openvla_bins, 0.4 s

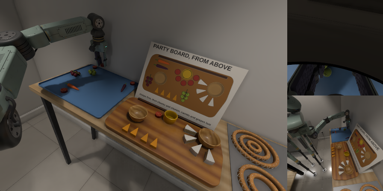R -272 -213 841, -9 71 69, 94 29 -17, 30. Base. Camera 435, 16 -80 -58

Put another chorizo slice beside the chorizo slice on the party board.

169 143 82 128 130 129 51 128 128 128
